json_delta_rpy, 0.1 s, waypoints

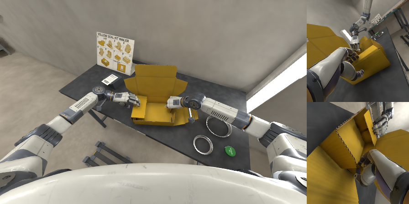R 523 -125 45, 46 -2 -89, 7 100 1, 0, tips 17 37 105, 19 51 107, 7 46 62, -10 43 56, -22 42 51. L 505 134 75, -3 -56 -83, 6 82 -56, 48, tips 16 -26 124, 21 -89 125, 4 -89 124, -12 -84 122, -27 -82 109. Base. Head 0 54. Camera 121 -1 648, 59 0 -81, 0 -100 0

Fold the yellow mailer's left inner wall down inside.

{"right": {"position": {"x": -0.4, "y": -0.7, "z": -11.7}, "rotation": {"roll": -0.1, "pitch": 0.5, "yaw": 0.1}, "thumb": {"thumb_x": 3.4, "thumb_y": 19.6, "thumb_z": -11.9}, "index": {"index_x": 3.9, "index_y": -17.2, "index_z": -13.2}, "middle": {"middle_x": -0.1, "middle_y": -0.4, "middle_z": 1.3}, "ring": {"ring_x": -0.1, "ring_y": 0.3, "ring_z": -0.3}, "little": {"little_x": 0.7, "little_y": -0.9, "little_z": 1.0}}, "left": {"position": {"x": 2.1, "y": 15.2, "z": -0.7}, "rotation": {"roll": 5.0, "pitch": 0.0, "yaw": 0.5}, "grip": 0.47, "thumb": {"thumb_x": 0.1, "thumb_y": -0.4, "thumb_z": -0.5}, "index": {"index_x": 0.1, "index_y": 4.3, "index_z": 0.4}, "middle": {"middle_x": 0.0, "middle_y": 0.4, "middle_z": -0.1}, "ring": {"ring_x": 0.0, "ring_y": 12.0, "ring_z": -1.0}, "little": {"little_x": -0.1, "little_y": -0.1, "little_z": 0.0}}, "base": {"forward": 0.1, "left": 0.1, "turn_left": 0.0}, "head": {"pan": 0.1, "tilt": -0.1}}
